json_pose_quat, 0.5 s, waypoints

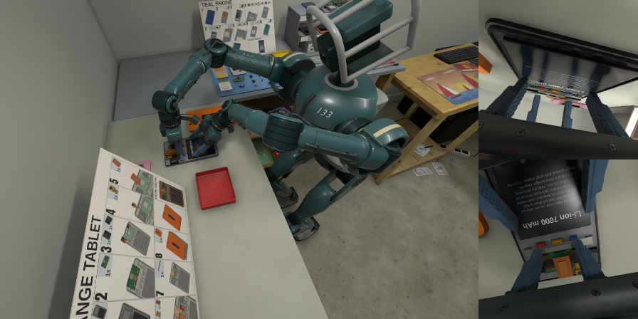R 555 -180 883, 0 0 -100, 17 99 0, 47. L 498 -170 873, 74 -12 -66, 16 99 0, 86. Base. Camera 571 426 1516, -25 -56 -79, -91 42 -1
{"right": {"position": [0.555, -0.180, 0.883], "rotation": [0.002, 0.083, 0.997, -0.002], "gripper": 0.047}, "left": {"position": [0.498, -0.170, 0.873], "rotation": [0.411, 0.072, 0.908, -0.032], "gripper": 0.086}, "base": [0.000, 0.000, 0.000]}

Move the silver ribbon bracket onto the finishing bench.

{"right": {"position": [0.556, -0.180, 0.875], "rotation": [-0.002, 0.082, 0.997, -0.001]}, "left": {"position": [0.497, -0.170, 0.863], "rotation": [0.404, 0.074, 0.911, -0.029]}}
